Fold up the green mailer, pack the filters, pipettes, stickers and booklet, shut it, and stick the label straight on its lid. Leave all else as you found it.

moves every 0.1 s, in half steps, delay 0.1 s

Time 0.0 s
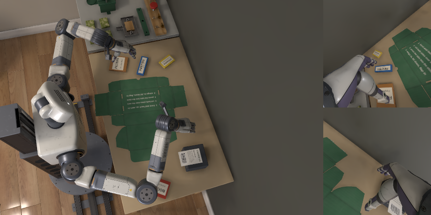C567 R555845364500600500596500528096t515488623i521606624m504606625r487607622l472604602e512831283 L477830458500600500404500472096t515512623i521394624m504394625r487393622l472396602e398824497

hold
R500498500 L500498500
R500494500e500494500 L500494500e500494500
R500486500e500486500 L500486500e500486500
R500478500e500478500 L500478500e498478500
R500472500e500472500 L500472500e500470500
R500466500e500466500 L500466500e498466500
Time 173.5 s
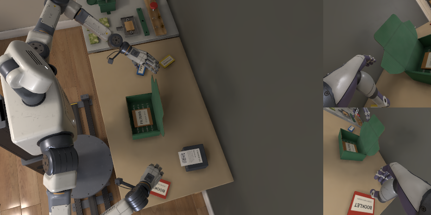C567 R515833303509598515550482585032t515524624i521570625m504571625r488571621l473572610e434798229 L510830443548587489424547544096t515518620i521388621m504388622r488388619l472391599e401764490

L527486535504474490500e484546491
L517494539504476496500e482542491
L506500542506476502500e480536491
L496508546506478508500e476538489
L486514548506480512500e472536489
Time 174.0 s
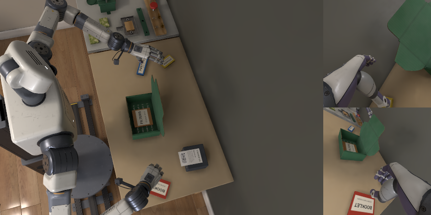C567 R515833303509598515550482585032t515524624i521570625m504571625r488571621l473572610e434798229 L515827453552585504417549528096t515518620i521388621m504388622r488388619l472391599e397774488

L476520545503484516500e470532489
L468522541503488518500e468528489
L463524537503492520500e466528487
L455524532501496522500e466526487
L449522526499500524500e464524487
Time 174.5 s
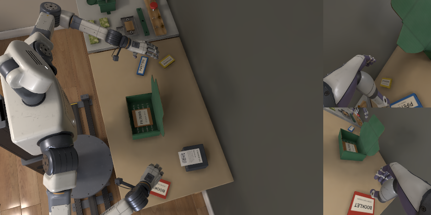C567 R515833303509598515550482585032t515524624i521570625m504571625r488571621l473572610e434798229 L507834464537592512408534519096t515518620i521388621m504388622r488388619l472391599e389782485

L447520520497504522500e464520487
L445516514495510520500e464516487
L446512510495514518500e464512487
L446506506493516516500e464510487
L448502502494516512500e466508487
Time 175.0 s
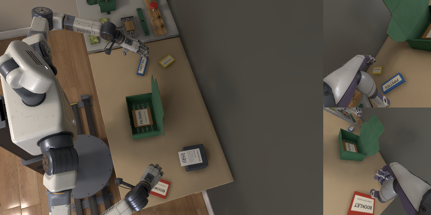C567 R515833303509598515550482585032t515524624i521570625m504571625r488571621l473572610e434798229 L492838469520598507405517525096t515518620i521388621m504388622r488388619l472391599e380787482

L450498500494516510500e468504489
L454494500492518506500e470500491
L460490499492518504500e472500491
L464488499494518502500e476500491
L468486497494516500500e478500491
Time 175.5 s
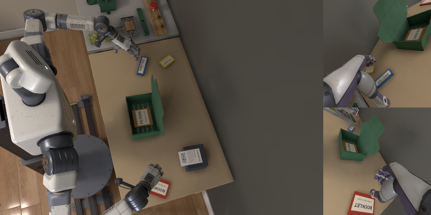C567 R515833303509598515550482585032t515524624i521570625m504571625r488571621l473572610e434798229 L479837468514599498409514539096t515518620i521388621m504388622r488388619l472391599e371788479

L472488497494514500500e480498493
L476488497496512500500e484498495
L482490499496510498500
L486492499496506498500
L490494500498504500500
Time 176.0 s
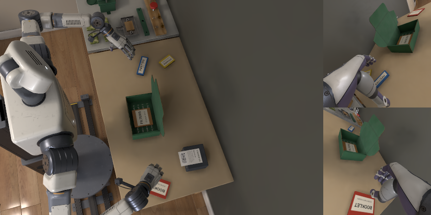C567 R515833303509598515550482585032t515524624i521570625m504571625r488571621l473572610e434798229 L473834468515599492414517549096t515518620i521388621m504388622r488388619l472391599e366787477

hold
L498498500500502500500
L500500500
hold
hold
L530524507502490504500t500498501i500502501m500501501r500502501l500503502
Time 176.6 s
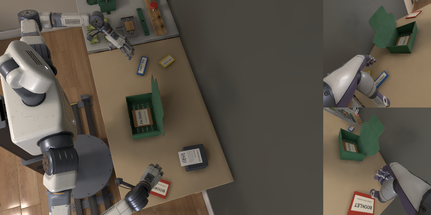C567 R515833303509598515550482585032t515524624i521570625m504571625r488571621l473572610e434798229 L472833468515598491415517550096t515518620i521388621m504388622r488388619l472391599e365787477

L562548514504482508500t500489505i500512505m500511504r500512503l501512507
L579560519504478510500m500511503
L579560519504478512500t500490503i500510503m500511502r500509502
L575560519506478512500t500491501i500512501m500513501r500513500l500508504
L575560519506478510500t500489500i500511500m500512500r500512500l500509503
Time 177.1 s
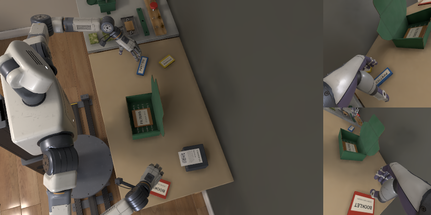C567 R515833303509598515550483585032t515524624i521570625m504571625r488571621l473572610e434798229 L486844471508600495408510538093t515507624i521400626m504399625r488399622l473402606e380796477

L575560517506478510500t500489500i500510500m500512500r500511500l500508503
L571556517506480510500t500491500i500502500m500505500
L546536510504488506500t500497500i500503500m500503500
Lt500501500i500498500m500500499
L500500502t500498500i500501500m500502500
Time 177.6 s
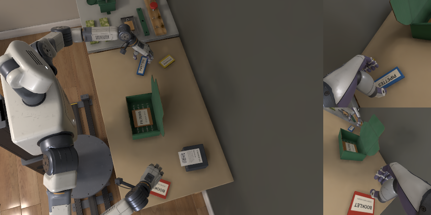C567 R515833303509598515550483585032t515524624i521570625m504571625r488571621l473572610e434798229 L503858475499600500402500522066t515493625i521412626m504413625r488413622l473412609e400806472

Li500502499m500501500
Lt500498500i500501500
Li500502500
L500506500500498500500t500497500m500501500
L498528500t500499500i500501500
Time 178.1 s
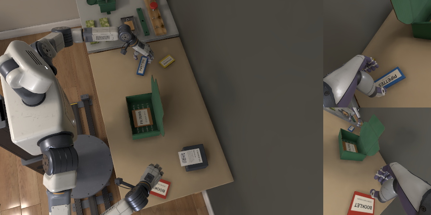C567 R515833303509598515550482585032t515524624i521570625m504571625r488571621l473572610e434798229 L503858475500600500402500522063t515492625i521414626m504415625r488413622l473412609e400806471

L498552498t500494500i500502500m500502500
L498558498t500501500i500500499m500499500
L498552498
L500542500i500499500
L500534500
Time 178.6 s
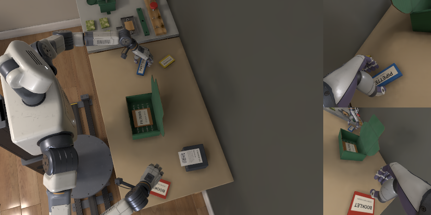C567 R515833303509598515550482585032t515524624i521570625m504571625r488571621l473572610e434798229 L503869475500600500402500521060t515490625i521415625m504415625r488413622l473412609e400810468

L500518500
hold
hold
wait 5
Lt500489500i500512500m500512500r500512500l500510500
hold
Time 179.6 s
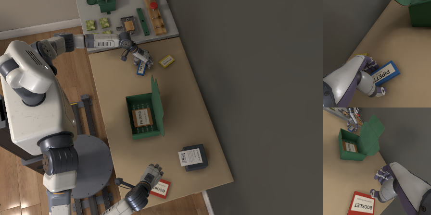C567 R515833303509598515550482585032t515524624i521570625m504571625r488571621l473572610e434798229 L503874475500600500402500521062t515491625i521415625m504415625r488413622l473412609e401811467

Lt500490500i500512500m500512500r500512500l500509499
Lt500497500m500505500l499507499
Lt500498499i500501500m500500499r500505500l500506500
L500500502t500492498i500502499r500501500l500504500
Lt500487498i500504499m500500499r500501500
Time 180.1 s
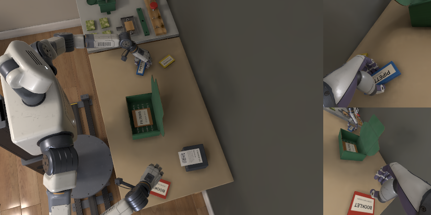C567 R515833303509598515550482585032t515524624i521570625m504571625r488571621l473572610e434798229 L503874475500600500402500521042t515484625i521427626m504427625r488427622l472427609e401811467

Lm500502500r500502499
Lt500488498i500507499m500504500l500501500
hold
Lr500502500l500501500
Lt499489498
hold
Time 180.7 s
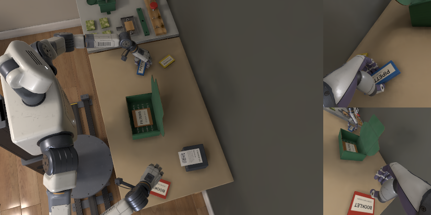C567 R515833303509598515550482585032t515524624i521570625m504571625r488571621l473572610e434798229 L503874475500600500402500521040t516482624i521426625m504426625r488427622l473429609e401811467

hold
hold
hold
L500486500
L500462500
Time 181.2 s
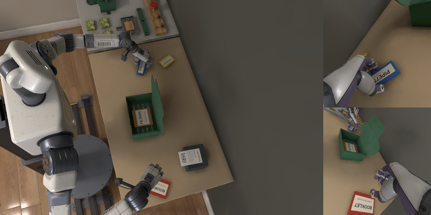C567 R515833303509598515550482585032t515524624i521570625m504571625r488571621l473572610e434798229 L503873475500600500402500521040t515482624i521426625m504426625r487427622l473429609e401811467

L500432500
L500412500
L500422498
L500458498
hold
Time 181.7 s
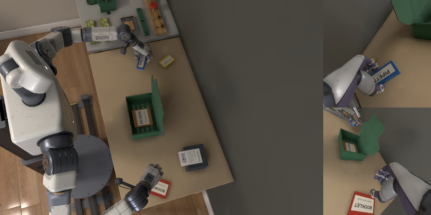C567 R515833303509598515550482585032t515524624i521570625m504571625r488571621l473572610e434798229 L503856475500600500402500521040t515482624i521426625m504426625r487427622l473429609e399806472

hold
hold
L491476472500496500500
L480454441500492500500
L469460415500488500500
